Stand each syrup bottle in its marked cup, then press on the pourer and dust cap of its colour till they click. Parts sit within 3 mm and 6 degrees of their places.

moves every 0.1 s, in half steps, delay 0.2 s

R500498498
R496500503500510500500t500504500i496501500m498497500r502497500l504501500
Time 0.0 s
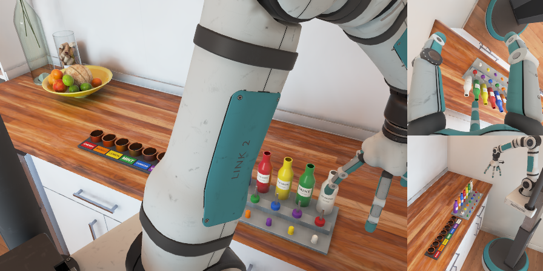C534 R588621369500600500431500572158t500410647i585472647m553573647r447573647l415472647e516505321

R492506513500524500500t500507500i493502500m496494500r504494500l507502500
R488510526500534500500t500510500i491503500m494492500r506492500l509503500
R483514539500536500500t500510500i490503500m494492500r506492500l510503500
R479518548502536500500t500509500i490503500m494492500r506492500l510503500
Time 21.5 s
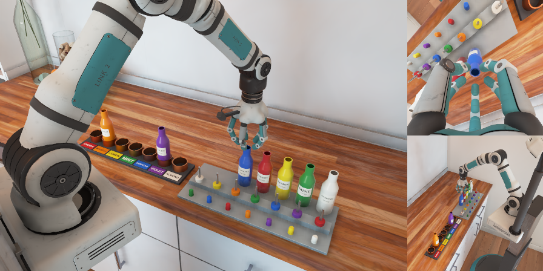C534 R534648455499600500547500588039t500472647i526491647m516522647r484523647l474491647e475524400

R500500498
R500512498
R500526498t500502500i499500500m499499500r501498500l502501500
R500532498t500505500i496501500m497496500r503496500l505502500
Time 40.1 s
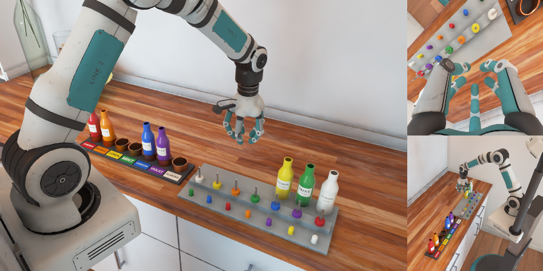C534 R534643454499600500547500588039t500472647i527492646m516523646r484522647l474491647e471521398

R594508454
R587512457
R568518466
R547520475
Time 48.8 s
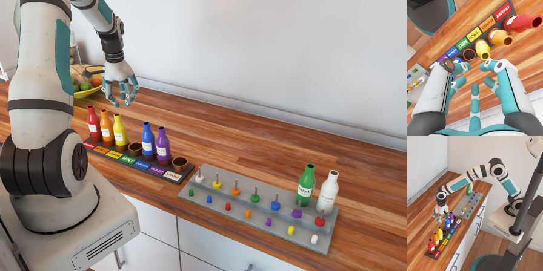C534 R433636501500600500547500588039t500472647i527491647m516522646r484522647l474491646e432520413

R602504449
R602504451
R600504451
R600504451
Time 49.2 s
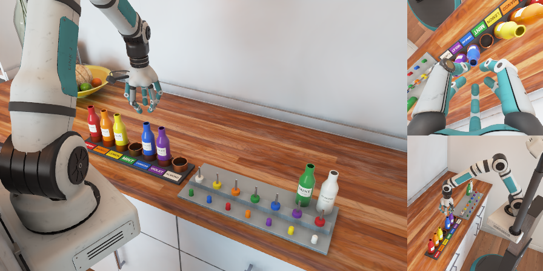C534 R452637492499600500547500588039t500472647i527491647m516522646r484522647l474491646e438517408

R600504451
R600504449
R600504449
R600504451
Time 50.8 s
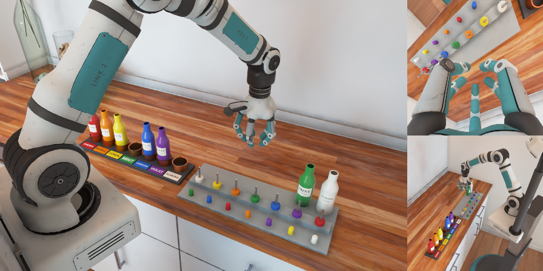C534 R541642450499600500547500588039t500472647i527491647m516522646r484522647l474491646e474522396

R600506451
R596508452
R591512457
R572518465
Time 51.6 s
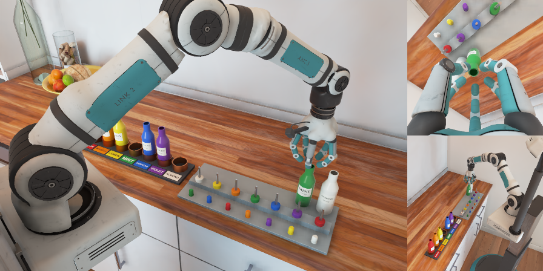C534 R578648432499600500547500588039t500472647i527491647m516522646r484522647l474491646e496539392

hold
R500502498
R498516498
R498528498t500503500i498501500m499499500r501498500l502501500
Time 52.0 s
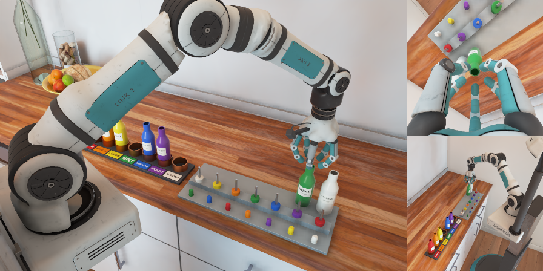C534 R578648432500600500547500588039t500472647i527491647m516522646r484522647l474491646e496539392

R498532498t500506500i495502500m497496500r503495500l505502500
R498532498t500509500i492503500m495493500r505493500l508503500
R498526498t500506500i495502500m495492500r503496500l505501500
R498516498t500506500i495502500m497496500r503496500l505501500
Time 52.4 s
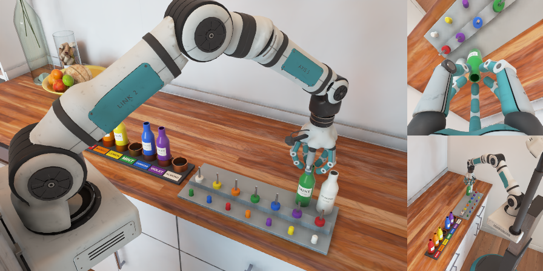C534 R578654432500600500547500588033t500476647i524492647m514520646r486520647l476493647e498542392

R498508498t500502499i499500499m500499499r501499499l501500499
Rt500506497i492502496m496495496r505493496l507503496
Rt500510495i487504493m492489493r508489493l513504493
Rt500512494i485505492m490487491r510486491l515505492
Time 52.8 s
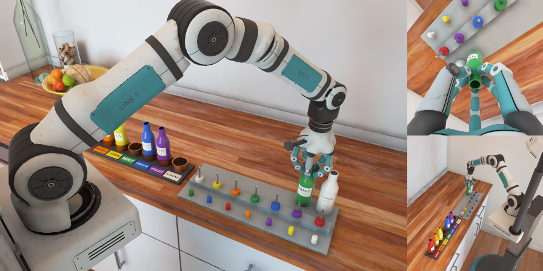C534 R578658432500600500547500588023t500481647i519494646m511516646r488516647l481494646e499543393

R500492500t500512493l515504492
R498470500i486505492m490487491r510486491
R490446503t500512493r510486490l515504491
R471432510t500513493i485505491m489486490r511485489l517505490
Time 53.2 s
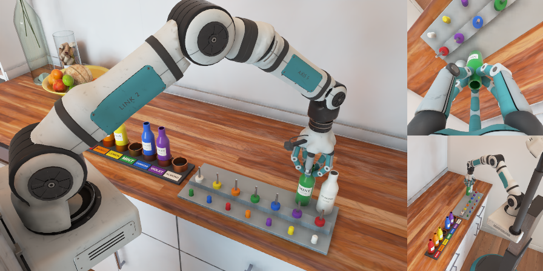C534 R578657432500600500547500588019t500483646i516495645m511514645r489515646l483495645e499544393

R450430519t500514492i484506490m488485489r512484488l518505489
R428444531t500515491i481506488m487483487r514482487l520506488
R410460537
R403468542
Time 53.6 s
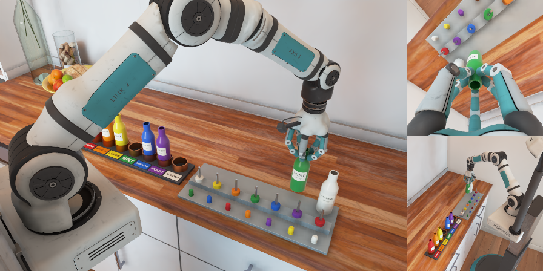C534 R570643436500600500547500588019t500483646i516495645m510514645r489515646l483495645e492535392

R403470542i482507488m486484487l520505487
R403472540
R403472540
R403472540
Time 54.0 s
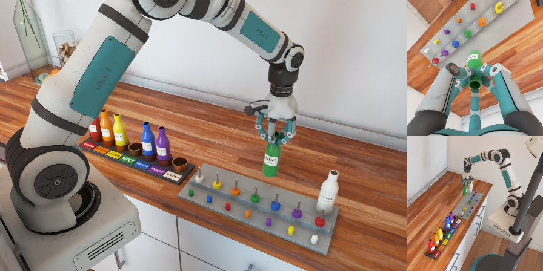C534 R549637446500600500547500588019t500483646i516495645m511514645r490515646l483495645e479524393

R403472542
R405470542
R405470540m486485488r513482486l520504488
R404472538
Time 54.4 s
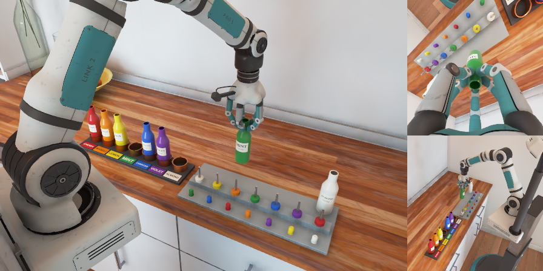C534 R528631456501600500547500588019t500483646i516495645m511514645r490515646l483495645e467517394

R405472540
R405470540
R405472540
R405472540
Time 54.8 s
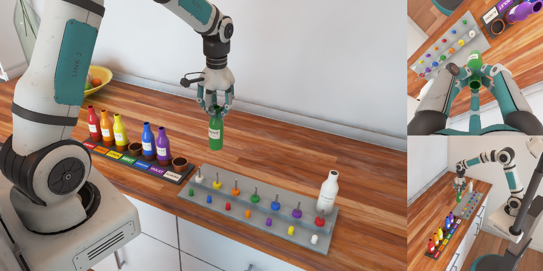C534 R507625466500600500547500588019t500483646i516495645m510514645r489514646l483495645e457512393

R405472540
R405470540
R405472540
R405474540
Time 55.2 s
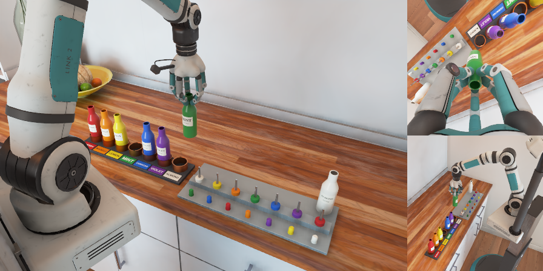C534 R486620475500600500547500588019t500483646i516495645m510514645r489514646l483494645e448510393

R403476540
R403480540r515483486
R403482540
R405486540
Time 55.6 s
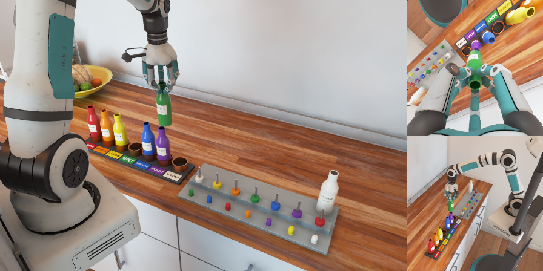C534 R464615485500600500547500588019t500483646i516495645m510514645r489514646l483494645e441510395

R408496538
R424518531
R443544522
R462572516
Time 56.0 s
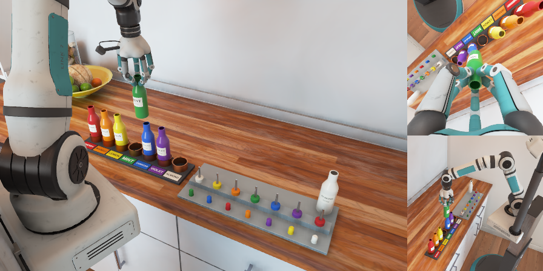C534 R444614495500600500547500588019t500483646i516495645m510514645r489515646l483495645e436512400

R477594507
R484602502
R488598502
R492580499
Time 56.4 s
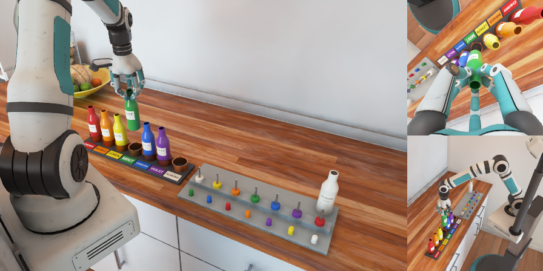C534 R436632499500600500547500588019t500483646i516495645m510514645r489515646l483495645e433517409

R496558499
R498528498
hold
hold
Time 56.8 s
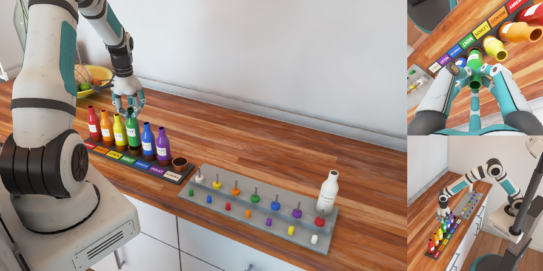C534 R435648499500600500547500588019t500483646i516495645m510514645r489515646l483495645e433524418

hold
Ri481507487m486485488l519506488
hold
R501496496
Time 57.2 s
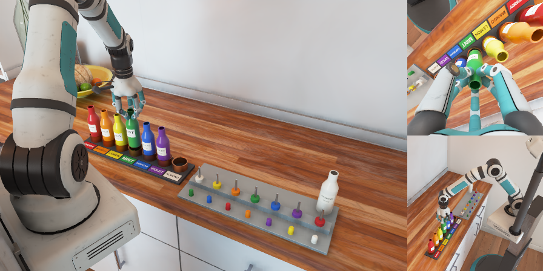C534 R435648499500600500547500588019t500483646i516495645m510514645r489515646l483495645e433524418

hold
hold
R499498496
R499514496
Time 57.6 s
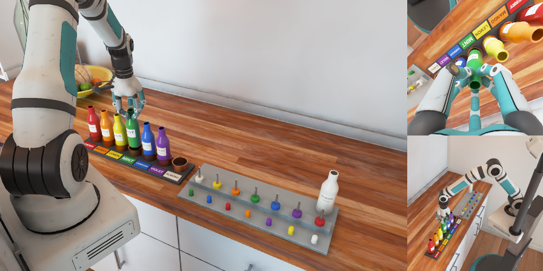C534 R435648499500600500547500588019t500483646i516495645m510514645r489515646l483495645e433523418

R501530496
R501538496
R502536498t500511494i485505491m489489492r512487490l515504492
R499522496t500504498i495502497m496496497r504495497l505501497
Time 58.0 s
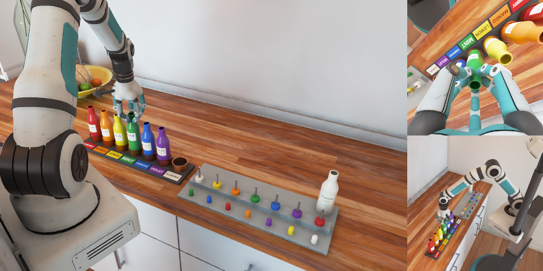C534 R435653499500600500547500588019t500483646i516495645m510514645r489515646l483495645e433525419

R499506496t500499500i501500500m501500500r499500500l499500500
R499500496
Rt500499500m500501500r500501500
Ri500500499l499500500
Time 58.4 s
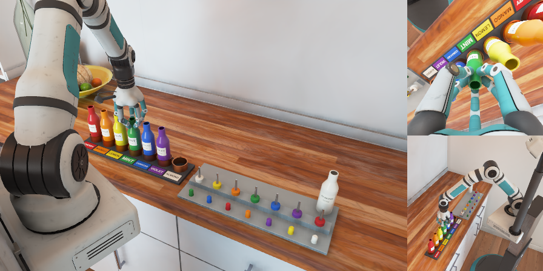C534 R435657499500600500547500588022t500482646i517495645m511515646r488516646l481495646e433527422

Rt500497500i502499500m501503500r499502500l497499500
Rt500492500i508497501m504506500r496506500l493497500
Rt500491500i510497501m505507500r495507500l493497500
R499478496t500494500i507498501m504504501r497504500l495498501
R499452496t500498500i503499501m502502501
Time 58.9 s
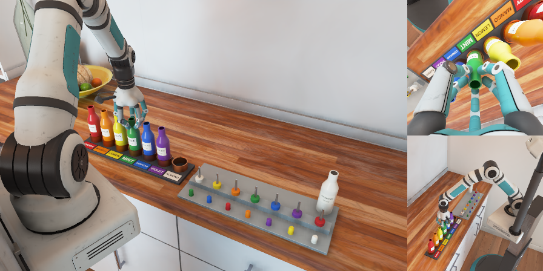C534 R435658499500600500547500588034t500474646i523493646m514520646r485521646l476492645e433528422

R503424495
R511408490
R528418484
R549442475
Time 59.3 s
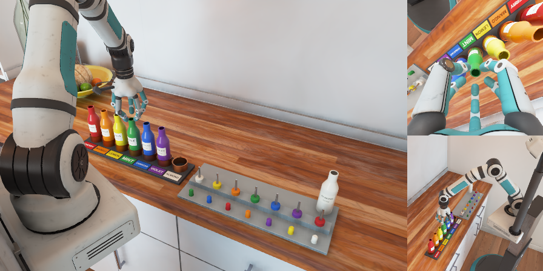C534 R435646499500600500547500588039t500472646i527492646m516522647r484522646l474492646e433523417

R574470465
R593490456
R600502451
R600504451
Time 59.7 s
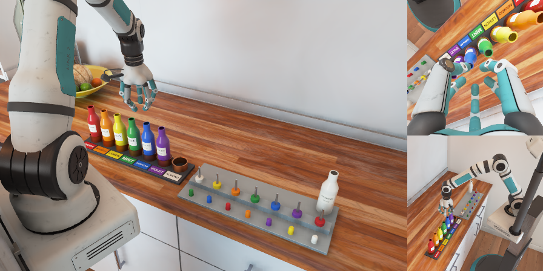C534 R448635493500600500547500588039t500472646i526492647m516522647r484522646l474492646e437517409

R600504449
R602504449
R602504451
R600504451
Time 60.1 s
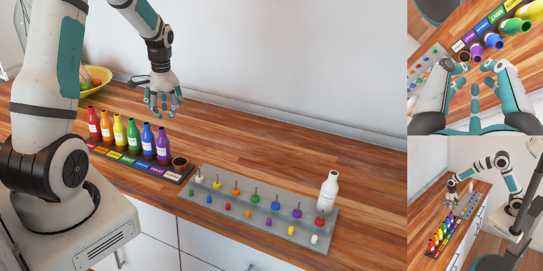C534 R470637482499600500547500588039t500472646i526492646m516522647r484522646l474492646e444515403

R600504451
R600504451
R600504451
R600504451
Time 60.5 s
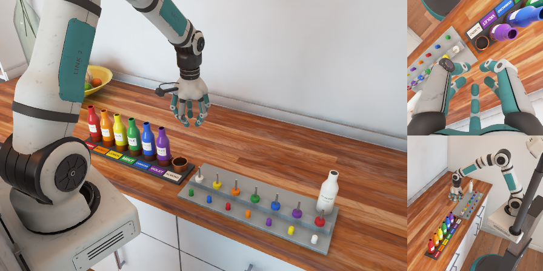C534 R493638472499600500547500588039t500472646i526492646m516522647r484522646l474492646e452514400

R600504451
R602506451
R602506451
R600504451
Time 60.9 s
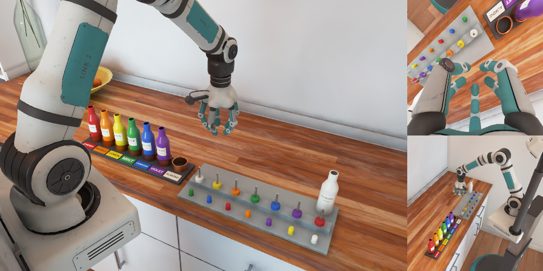C534 R515639461499600500547500588039t500472646i526492646m516522647r484522646l474492646e461516398

R600504451
R600504449
R600504449
R600504451
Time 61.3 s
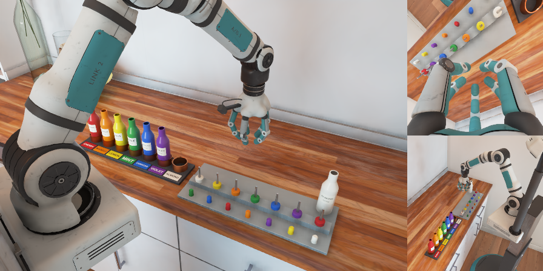C534 R537641451499600500547500588039t500472646i526492646m516522647r484522646l474492646e472520396

R600504451
R600504451
R600506451
R600506451
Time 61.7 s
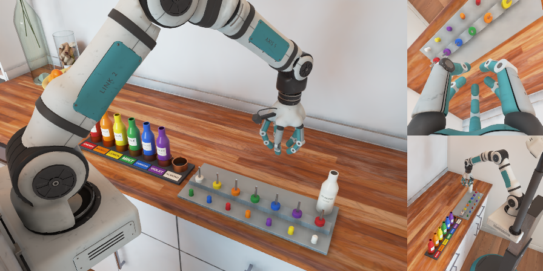C534 R560642440499600500547500588039t500472646i526492646m516522647r484522646l474492646e484527393

R598508453
R594510454
R579516460
R558522471
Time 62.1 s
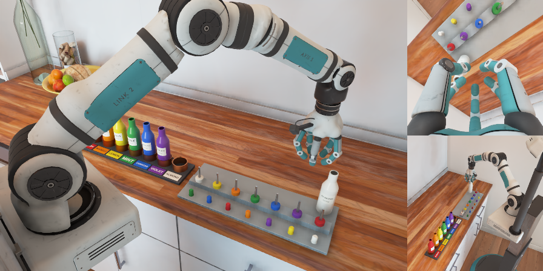C534 R582644430499600500547500588039t500472646i526492646m516522647r484522646l474492646e496538391

R532518483
R511506492
hold
hold
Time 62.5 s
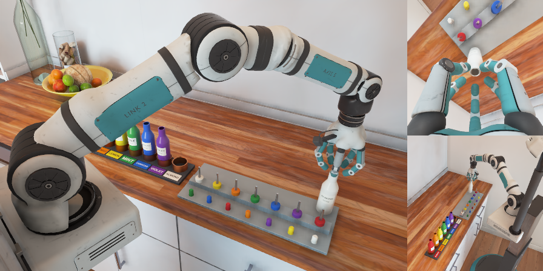C534 R593648424499600500547500588039t500472646i526492646m516522647r484522646l474492646e504549389

hold
hold
R498498500
R496498501
R496498501
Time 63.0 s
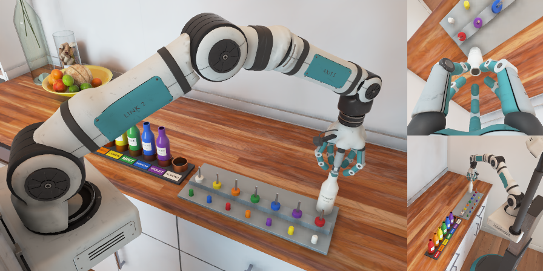C534 R593648424500600500547500588039t500472646i526492646m516522647r484522646l474492646e504549389

hold
hold
R498514498
R498528498t500501500i499500500m499499500l501500500
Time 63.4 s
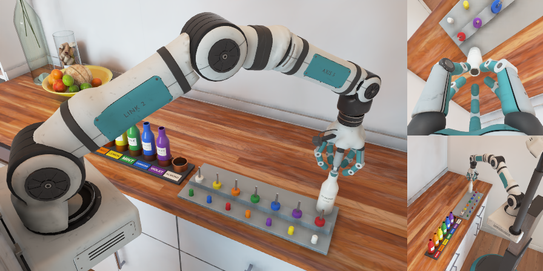C534 R593648425500600500547500588039t500472646i526492646m516522647r484522646l474492646e504549389

R498534498t500504500i495501500m497496500r503497500l505501500
R498532498t500508500i492502500m495493500r505494500l508502500
R498526498t500510500i490503500m497496500r506492500l510503500
R498518498t500504500i495502500m497496500r502496500l505502500
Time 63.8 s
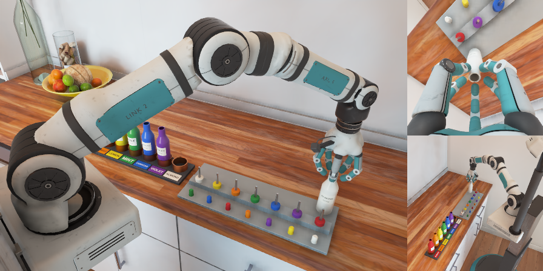C534 R593655425500600500547500588032t500476646i523492647m514519647r486520646l477492647e506552389

Rt500504500i496502500m497496500r503496500l504502500
Rt500503498i494502497m496494497r503495497l506502497
Rt500510494i485505491m491488491r509488492l514505491
R498500498t500515491i478507485m487482485r513482486l522507485
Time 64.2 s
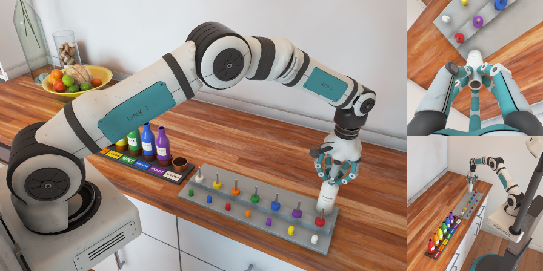C534 R593658425500600500547500588022t500481647i518494647m512516647r489516647l482494647e506553390

Rm487483487r513484487
Rr513484487
Rt500514492
R498496498
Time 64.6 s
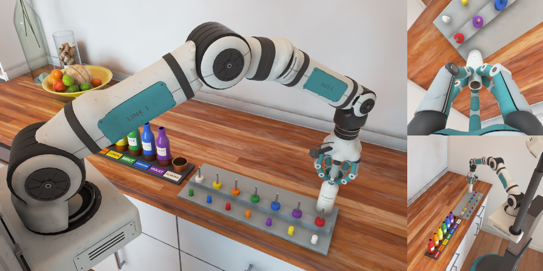C534 R593658425500600500547500588019t500483645i516495646m511514645r489514645l484495646e506553390

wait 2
R496472499
R492450501
R475440508
R456444517
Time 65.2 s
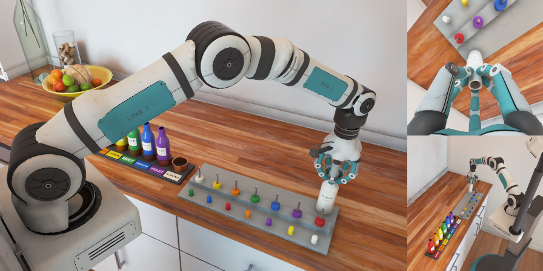C534 R592656424500600500547500588019t500483645i516495646m511514645r489514645l484495646e506552389

R433460528
R414480535
R405490540i479505487r514485488l521505487
R403494540
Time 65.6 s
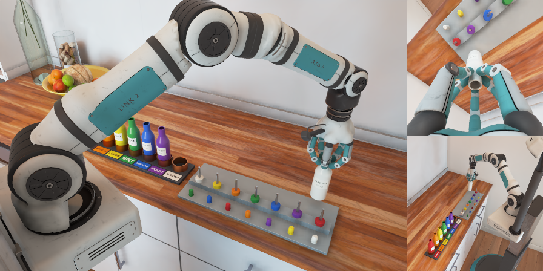C534 R584645428500600500547500588019t500483645i516495646m511514645r489514645l484495646e498541390

R401496541
R401496541
R403494540
R403494540
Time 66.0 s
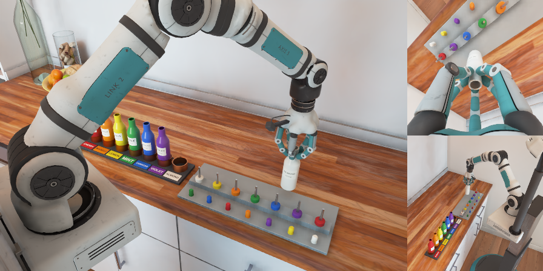C534 R563644438500600500547500588019t500483645i516494646m511514645r490514645l484494646e487530393

R403496540
R403496538
R405496540i479506486m486485488
R405496540
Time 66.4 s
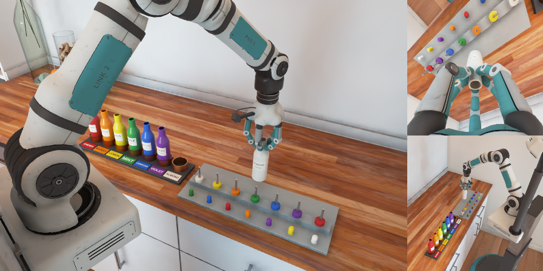C534 R541644448500600500547500588019t500483645i516494646m511514645r490514645l484494646e476523395

R404496538
R403494538
R403494538
R405496540
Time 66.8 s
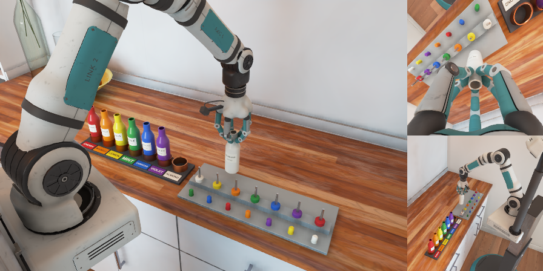C534 R520644457500600500547500588019t500483645i516494646m511514645r490514645l484494646e466518397

R405496540
R404496538
R408502536
R418508532l521504486
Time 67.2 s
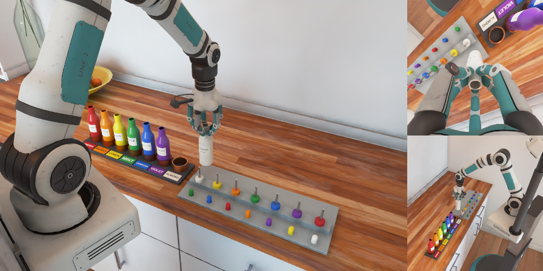C534 R499643467500600500547500588019t500483645i516494646m511514645r490514645l484494646e457516400

R437518523
R456526517
R479518507
hold
